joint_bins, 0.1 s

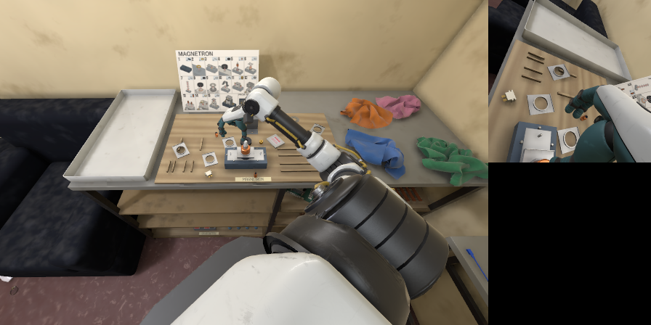R joints 10 48 113 61 -78 -9, 460 -354 168, -1 3 -100, 88 48 1, 65, tips 15 7 125, 23 86 126, 6 86 125, -10 40 66, -21 39 60. Torso joints 442. Base. Head -41 53. Camera 47 -54 677, 45 -39 -80, -65 -76 0

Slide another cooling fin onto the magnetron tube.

130 111 126 104 125 135 173 128 128 128 128 128 128 128 128 128 128 128 128 128 128 128 128 128 128 128 128 128
